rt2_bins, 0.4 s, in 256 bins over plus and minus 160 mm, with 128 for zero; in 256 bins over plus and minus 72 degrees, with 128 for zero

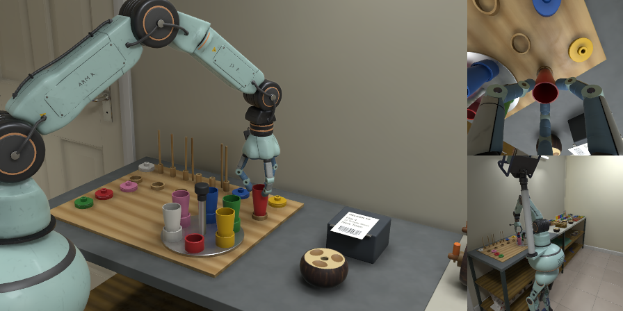R 544 -241 97, 1 0 -100, 41 -91 0, 39, tips 0 -26 146, 24 14 146, -24 14 146. Base. Camera -617 -914 683, 79 51 -35, 55 -84 1

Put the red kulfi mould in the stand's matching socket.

0 109 131 179 128 128 127 212 128 128 128 128 128 128 128 128 128 128 128 128
